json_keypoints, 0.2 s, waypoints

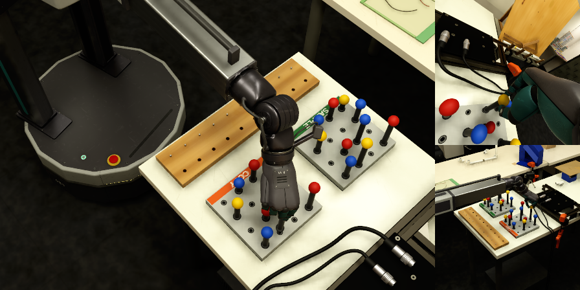R 904 -285 148, 0 0 -100, 64 -76 0, 5, tips 14 28 122, 15 64 122, 7 33 70, -8 29 64, -17 31 57. Base. Camera 1087 -784 1239, -31 43 -85, 82 57 -1
{"arm": {"points": [904.1, -285.6, 267.7, 896.0, -275.5, 147.7, 912.4, -295.0, 147.7], "thumb": [14.2, 27.9, 121.5], "index": [15.5, 64.0, 122.5], "middle": [6.6, 32.7, 70.3], "ring": [-7.5, 29.0, 64.1], "little": [-16.8, 30.6, 56.5]}, "base": [0.0, 0.0, 0.000]}

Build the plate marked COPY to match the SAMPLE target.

{"arm": {"points": [904.5, -285.5, 267.2, 898.2, -277.6, 147.2, 911.1, -292.9, 147.2], "thumb": [15.1, 37.4, 118.5], "index": [16.4, 56.5, 121.4], "middle": [6.5, 32.7, 70.2], "ring": [-8.1, 29.3, 63.2], "little": [-16.3, 30.7, 57.7]}, "base": [-0.1, -0.1, 0.000]}
